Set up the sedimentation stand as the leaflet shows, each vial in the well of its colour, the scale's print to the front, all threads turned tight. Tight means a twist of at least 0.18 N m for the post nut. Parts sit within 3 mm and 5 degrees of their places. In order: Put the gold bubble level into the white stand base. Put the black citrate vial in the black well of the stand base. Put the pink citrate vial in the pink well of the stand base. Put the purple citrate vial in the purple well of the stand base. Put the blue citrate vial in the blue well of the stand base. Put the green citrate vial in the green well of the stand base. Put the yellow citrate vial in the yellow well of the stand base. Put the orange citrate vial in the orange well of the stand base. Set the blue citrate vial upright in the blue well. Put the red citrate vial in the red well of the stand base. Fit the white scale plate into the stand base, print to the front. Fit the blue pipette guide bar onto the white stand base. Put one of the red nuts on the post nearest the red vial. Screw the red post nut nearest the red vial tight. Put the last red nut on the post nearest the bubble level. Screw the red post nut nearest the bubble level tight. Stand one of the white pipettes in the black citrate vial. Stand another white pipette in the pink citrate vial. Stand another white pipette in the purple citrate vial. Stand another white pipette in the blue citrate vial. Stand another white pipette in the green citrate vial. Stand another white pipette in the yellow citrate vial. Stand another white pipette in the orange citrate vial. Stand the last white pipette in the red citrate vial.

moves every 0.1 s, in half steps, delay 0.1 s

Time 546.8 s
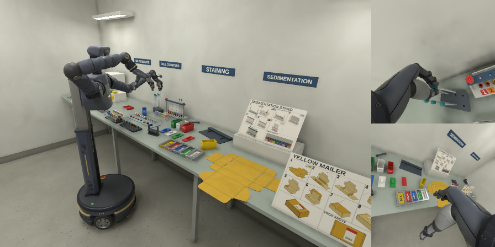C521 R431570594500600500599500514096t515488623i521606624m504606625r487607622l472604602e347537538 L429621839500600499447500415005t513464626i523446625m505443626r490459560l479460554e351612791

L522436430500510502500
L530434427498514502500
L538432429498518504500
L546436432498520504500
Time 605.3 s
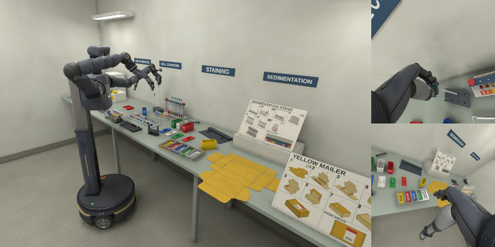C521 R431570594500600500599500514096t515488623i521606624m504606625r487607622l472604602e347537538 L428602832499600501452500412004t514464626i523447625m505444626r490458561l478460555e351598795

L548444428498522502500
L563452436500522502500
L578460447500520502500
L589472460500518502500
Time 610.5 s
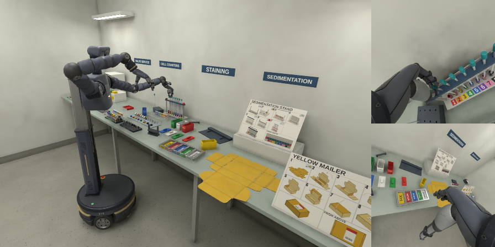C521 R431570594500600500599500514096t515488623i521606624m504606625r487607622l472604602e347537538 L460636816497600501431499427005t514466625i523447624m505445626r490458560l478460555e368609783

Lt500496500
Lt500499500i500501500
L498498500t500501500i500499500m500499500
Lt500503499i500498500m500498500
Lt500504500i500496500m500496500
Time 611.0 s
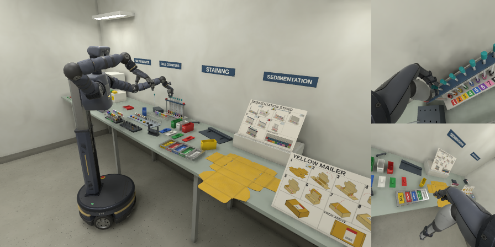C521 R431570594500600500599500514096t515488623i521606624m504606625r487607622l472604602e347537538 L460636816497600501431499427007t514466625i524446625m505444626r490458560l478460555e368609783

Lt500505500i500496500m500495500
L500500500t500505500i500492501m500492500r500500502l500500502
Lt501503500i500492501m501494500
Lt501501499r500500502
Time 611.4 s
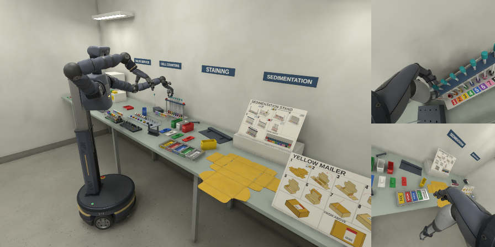C521 R431570594500600500599500514096t515488623i521606624m504606625r487607622l472604602e347537538 L459636816497600501431499427019t514472625i524439625m505437626r490458562l478460556e368609783

Lr500500502l500500502
Lr500500502
Lm501500500
Lr500501501
Lr500501501l501501501
L500496500r500501501
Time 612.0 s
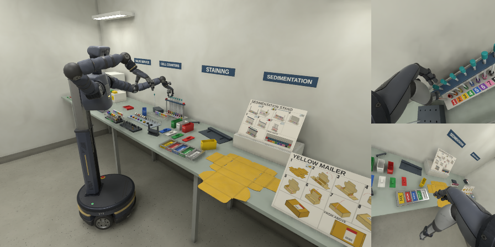C521 R431570594500600500599500514096t515488623i521606624m504606625r487607622l472604602e347537538 L460636816497600501431499427022t515472624i523435626m506435626r490459565l478460559e368609783

L500482500
L498470500r500500501
L496468502
L489472507
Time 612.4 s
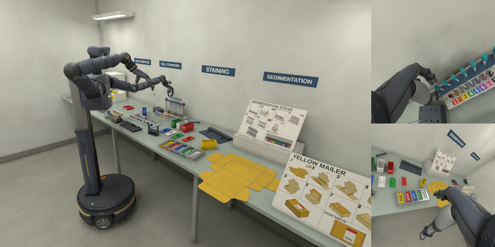C521 R431570594500600500599500514096t515488623i521606624m504606625r487607622l472604602e347537538 L459632816497600501431499427022t515472624i523435626m507435626r490460566l479461560e368607783

L470478523
L447482539
L426484554500494500500
L415482561500484498500
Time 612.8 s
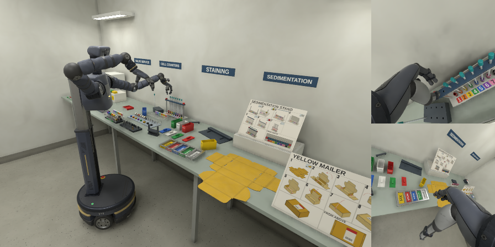C521 R431570593500600500599500514096t515488623i521606624m504606625r487607622l472604602e347537538 L451627821497600501432499427022t515472624i523435626m507435626r490460566l479461560e360607789

L411486566500474498500e429488536
L413492566498470498500e430484532
L413502566498468498500
L413510566500470498500
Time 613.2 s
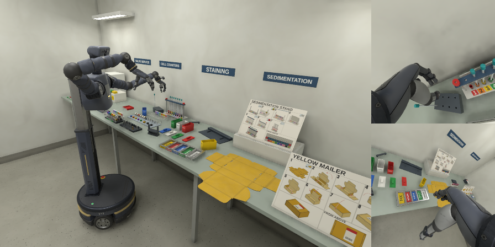C521 R431570594500600500599500514096t515488623i521606624m504606625r487607622l472604602e347537538 L433625836499600500447500415022t515472624i523435626m507435626r490460566l479461560e345604795

L413516566500480498500
L419518561500490500500
L434516550500496500500
L453514536500498500500
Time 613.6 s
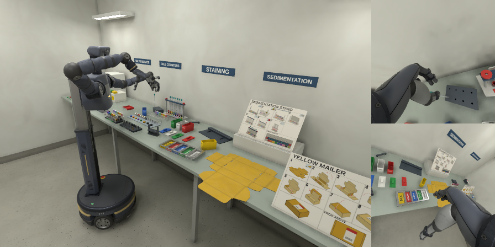C521 R431570594500600500599500514096t515488623i521606624m504606625r487607622l472604602e347537538 L415628849500600500458500409022t515472624i523435626m507435626r490460566l479461560e330600799

L475508518
L492504505
L500502500
hold
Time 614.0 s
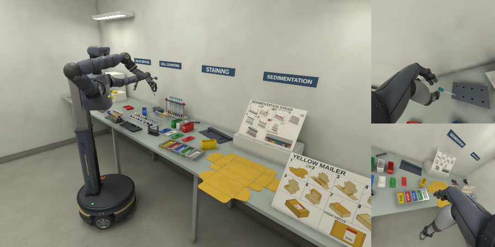C521 R431570594500600500599500514096t515488623i521606624m504606625r487607622l472604602e347537538 L410630852500600500459500409022t515472624i523435626m507435626r490460566l479461560e326598800

hold
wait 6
L500500498
hold
hold
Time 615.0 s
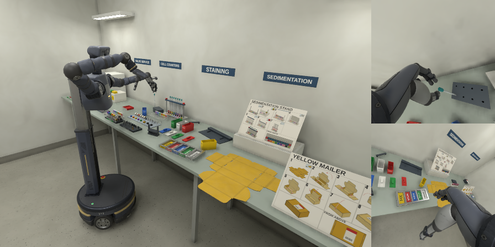C521 R431570594500600500599500514096t515488623i521606624m504606625r487607622l472604602e347537538 L410630852500600500459500409022t515472624i523435626m507435626r490460566l479461560e326598800

hold
L500510500
L500520498
L500530496
L500532496
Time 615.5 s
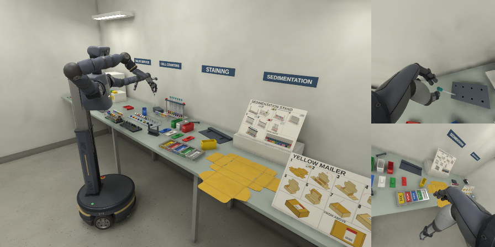C521 R431570594500600500599500514096t515488623i521606624m504606625r487607622l472604602e347537538 L410633852500600500459500409022t515472624i523435626m507435626r490460566l479461560e326599800

L500530498
L500524500
hold
hold
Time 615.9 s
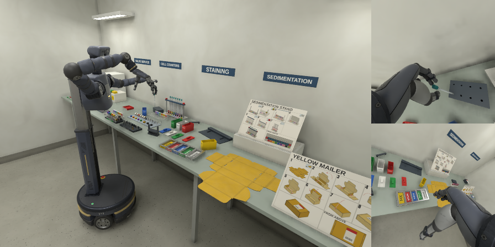C521 R431570594500600500599500514096t515488623i521606624m504606625r487607622l472604602e347537538 L410639852500600500459500409022t515472624i523435626m507435626r490460566l479461560e325601799

hold
L500500500
L500500500t500496500i500505500m500505500
Lt500495500i500506500m500506500
Li500506499m500506499
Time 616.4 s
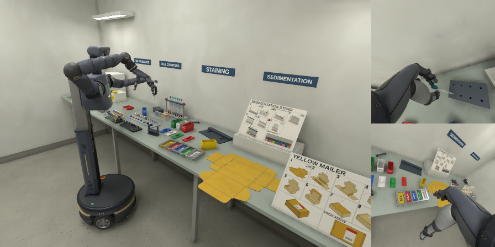C521 R431570594500600500599500514096t515488623i521606624m504606625r487607622l472604602e347537538 L410639852500600500459500409015t515469624i524439626m507439626r490460566l479461560e325601799

Lt500496500i500506499m500506499
Lt500496500i500505500m500506500
Lt500496500m500505500
Lt500501500i500504500m500499500
